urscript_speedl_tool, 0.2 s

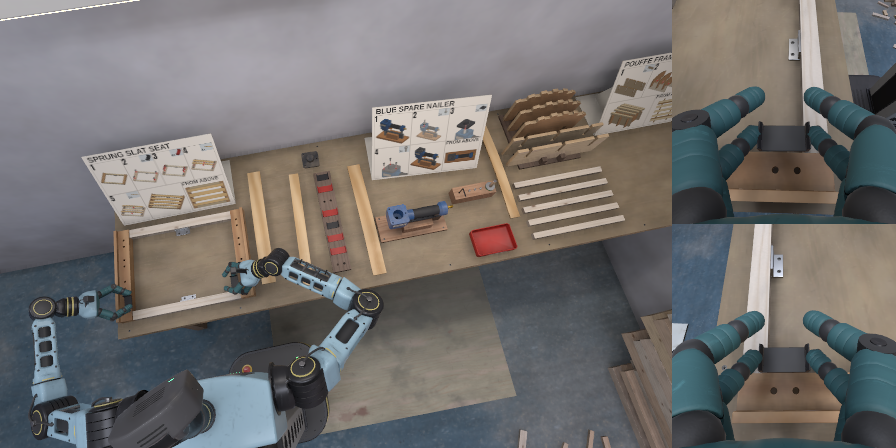R -345 1309 238, -77 62 -16, -20 0 98, 29, tips 19 -22 131, 19 22 131, -19 27 132, -19 -27 132. L -683 1306 171, 80 58 19, 22 2 -98, 29, tips 19 23 131, 19 -22 131, -19 -27 132, -19 28 132. Base. Camera 1400, 1 95 32, 100 -1 0

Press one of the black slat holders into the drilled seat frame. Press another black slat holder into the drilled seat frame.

speedl(in_tool([0.000, 0.000, 0.000, 0.00, 0.00, 0.00]), a=5) # right
rq_move(190) # right
set_thumb([0.000, 0.000, 0.000]) # right
set_index([0.000, 0.000, 0.000]) # right
set_middle([0.000, 0.000, 0.000]) # right
set_ring([0.000, 0.000, 0.000]) # right
speedl(in_tool([-0.005, 0.004, 0.001, -0.01, 0.02, 0.04]), a=5) # left
rq_move(189) # left
set_thumb([0.000, 0.000, 0.000]) # left
set_index([0.000, 0.000, 0.000]) # left
set_middle([0.000, 0.000, 0.000]) # left
set_ring([0.000, 0.000, 0.000]) # left
set_base([0.000, 0.000, 0.00])
